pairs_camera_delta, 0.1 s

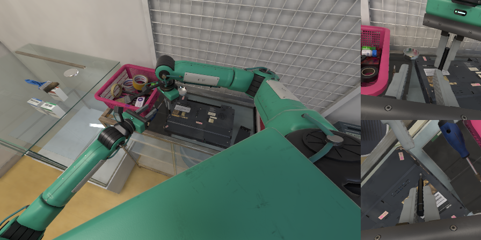R -56 -71 677, 0 58 82, -62 -64 46, 9. L -141 -50 639, 54 -57 62, 84 45 -32, 40. Camera 643, 0 -58 -81

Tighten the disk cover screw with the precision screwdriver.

R: position x=-1 y=+3 z=+3 rotation rx=+0.0 ry=+13.3 rz=+19.3 grip=-9 | L: position x=+0 y=+0 z=+0 rotation rx=+0.1 ry=+0.1 rz=-0.1
